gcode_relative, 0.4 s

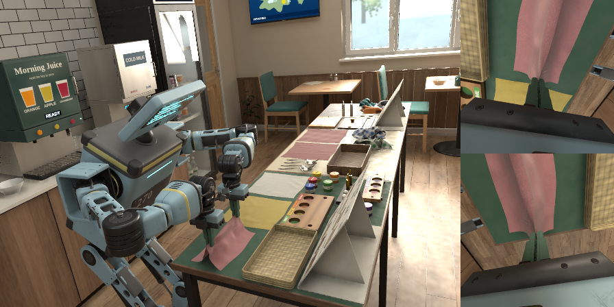R 422 -127 87, 0 0 -100, 100 -5 0, 2. L 431 75 87, 1 0 -100, -100 6 -1, 2. Base. Camera 991 -1041 769, -42 85 -33, 91 40 -12

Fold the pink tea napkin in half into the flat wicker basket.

T1 G91 G1 X3.8 Y0.3 Z38.0 A-0.4 B-3.2 C0.0 S0.4
T2 G91 G1 X5.0 Y0.0 Z38.2 A-0.1 B-3.2 C0.0 S0.0
